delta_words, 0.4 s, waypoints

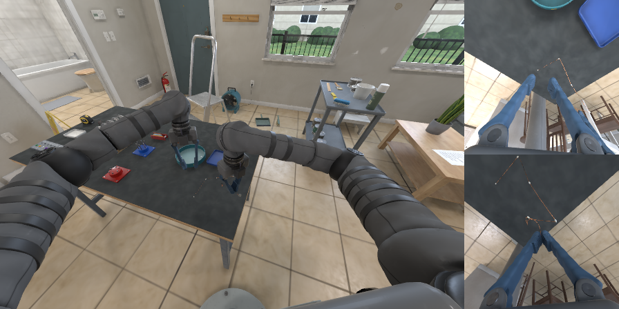R 2 502 354, -1 100 2, 81 0 59, 0. L -179 478 460, 5 98 -20, 98 0 22, 30. Camera 633, 0 67 74, 100 0 0

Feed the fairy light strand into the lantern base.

L tipaway 1
